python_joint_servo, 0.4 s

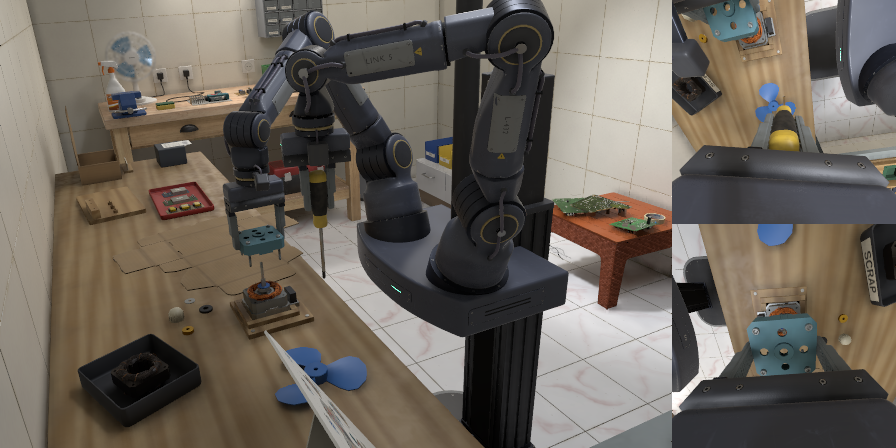R joints -23 32 6 97 -24 63 130, 436 -47 181, 1 0 -100, 100 4 1, 84. L joints -15 9 14 100 -20 82 -71, 367 131 302, 0 0 -100, -97 25 0, 29. Torso joints 500. Base. Camera 698 995 640, -36 -85 -38, -91 40 -5
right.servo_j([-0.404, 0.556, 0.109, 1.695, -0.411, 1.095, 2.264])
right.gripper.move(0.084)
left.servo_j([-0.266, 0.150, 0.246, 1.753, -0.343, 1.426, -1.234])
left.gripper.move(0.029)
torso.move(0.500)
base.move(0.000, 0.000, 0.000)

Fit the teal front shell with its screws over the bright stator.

right.servo_j([-0.401, 0.570, 0.104, 1.709, -0.417, 1.068, 2.266])
right.gripper.move(0.074)
left.gripper.move(0.000)
